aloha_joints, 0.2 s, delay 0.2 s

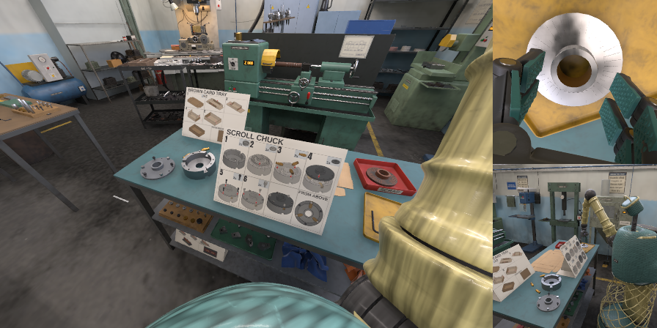R joints 157 21 -80 126 35 -35 -20, 179 -725 68, 0 0 -100, 100 0 0, 70. Torso joints 556. Base. Head -20 40. Camera 130 -30 555, 72 -27 -64, -35 -94 0
[2.743, 0.362, -1.393, 2.202, 0.608, -0.607, -0.343, 0.63, 0.556, 0.000, 0.000, 0.000, -0.356, 0.700]

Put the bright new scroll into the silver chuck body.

[2.753, 0.404, -1.372, 2.222, 0.623, -0.541, -0.359, 0.63, 0.556, 0.000, 0.000, 0.000, -0.355, 0.699]
